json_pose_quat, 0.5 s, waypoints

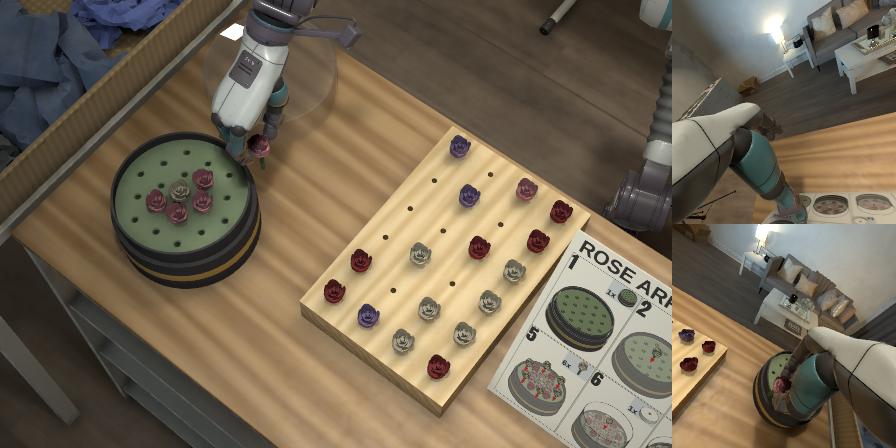R 542 -698 203, 0 1 -100, 91 -41 0, 15, tips 21 33 153, 23 81 155, 9 56 79. L 831 -53 295, 0 0 -100, -100 0 0, 119, tips 21 13 152, 30 -130 154, 6 -130 154. Camera 1224 -335 1441, -43 -16 -89, -30 95 -3
{"right": {"position": [0.542, -0.698, 0.203], "rotation": [0.005, -0.838, -0.545, -0.005], "gripper": 0.015, "thumb": [0.021, 0.033, 0.153], "index": [0.023, 0.081, 0.155], "middle": [0.009, 0.056, 0.079]}, "left": {"position": [0.831, -0.053, 0.295], "rotation": [0.000, 0.707, -0.707, 0.000], "gripper": 0.119, "thumb": [0.021, 0.013, 0.152], "index": [0.030, -0.130, 0.154], "middle": [0.006, -0.130, 0.154]}}

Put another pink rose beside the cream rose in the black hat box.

{"right": {"position": [0.559, -0.821, 0.196], "rotation": [0.000, -0.921, -0.391, -0.004], "gripper": 0.000, "thumb": [0.022, 0.043, 0.151], "index": [0.024, 0.070, 0.153]}}
